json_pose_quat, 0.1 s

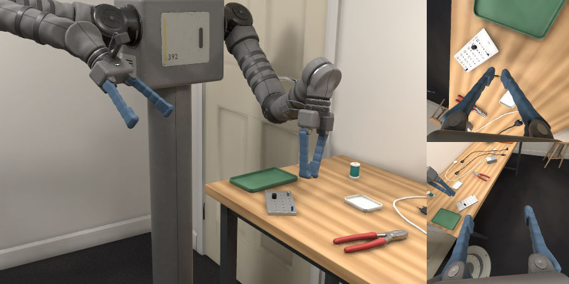R 461 -343 250, 71 30 -64, 41 -91 3, 124. L 598 43 69, 7 -19 -98, -10 98 -19, 16. Camera 1452 -921 522, -76 58 -28, 61 80 0
{"right": {"position": [0.461, -0.343, 0.250], "rotation": [0.076, -0.883, -0.194, -0.420], "gripper": 0.124}, "left": {"position": [0.598, 0.043, 0.069], "rotation": [0.032, -0.053, 0.993, -0.096], "gripper": 0.016}}

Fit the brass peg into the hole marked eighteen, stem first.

{"right": {"position": [0.460, -0.343, 0.250]}, "left": {"position": [0.581, 0.032, 0.068], "rotation": [0.034, 0.049, 0.995, -0.079], "gripper": 0.012}}
